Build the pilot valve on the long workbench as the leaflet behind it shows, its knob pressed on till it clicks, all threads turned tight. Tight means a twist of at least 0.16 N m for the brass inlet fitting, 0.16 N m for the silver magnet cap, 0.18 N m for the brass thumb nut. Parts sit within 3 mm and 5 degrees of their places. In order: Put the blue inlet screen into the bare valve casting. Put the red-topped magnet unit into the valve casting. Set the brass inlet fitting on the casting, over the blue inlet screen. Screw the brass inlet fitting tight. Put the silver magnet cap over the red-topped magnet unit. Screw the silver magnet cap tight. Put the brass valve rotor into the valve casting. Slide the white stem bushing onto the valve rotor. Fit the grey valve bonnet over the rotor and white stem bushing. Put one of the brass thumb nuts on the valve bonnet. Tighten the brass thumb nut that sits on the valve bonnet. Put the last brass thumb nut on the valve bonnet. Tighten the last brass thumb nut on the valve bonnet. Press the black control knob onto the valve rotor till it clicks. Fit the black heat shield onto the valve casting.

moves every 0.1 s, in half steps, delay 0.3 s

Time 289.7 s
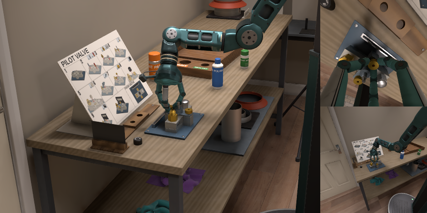C523 R501680658500600500526500597021t500481651i516509651m484509651e571619666

R498500499500390500500t500498501i502501501m498501501
R498498499500428500500t500502500i497498499m504498499
R501498498498480499500t500506498i491495496m509495496
R502500501500542500500t500509496i487493494m513492493
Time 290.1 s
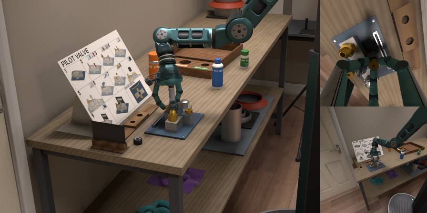C523 R501680658500600500479500598024t500479651i517510651m483510651e562613667

R502498501500588500500t500506498i491495496m510494495
R503498500500612500500t500504498i493496497m508495496
R501498498500610500500i495497497m506496497
R501498498500572500500t500501499i498499499m502499499
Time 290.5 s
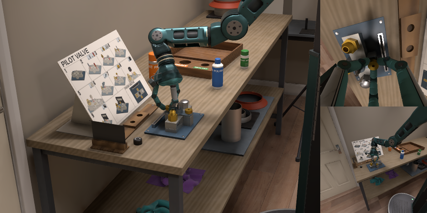C523 R501680658500600500467500594020t500481651i515509651m484509651e558610667

R501498498499522502500t500499500i500500499m499500500
R500498500499460502500i501500500
R500500500500412500500
R498500499500388500500
